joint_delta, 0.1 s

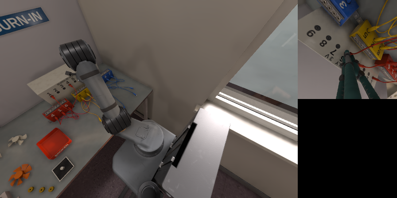R joints -12 31 30 119 137 28 -75, 757 -76 154, 80 -2 -60, -60 1 -80, 14. Torso joints 703. Base. Camera -19 110 726, 33 -47 -82, -82 -58 0

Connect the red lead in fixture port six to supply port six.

R502493514478502493507486
